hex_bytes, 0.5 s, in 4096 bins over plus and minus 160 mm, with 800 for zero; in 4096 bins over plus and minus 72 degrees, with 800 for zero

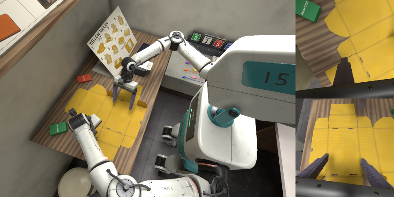R -83 807 384, -14 88 -45, -89 9 45, 105. L -220 804 200, -3 99 11, 60 -7 80, 0. Base. Camera 874, 8 88 47, 100 -9 0

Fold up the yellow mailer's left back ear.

76E7DEA717F97FA72227783D697A8F870783619FFF800800800
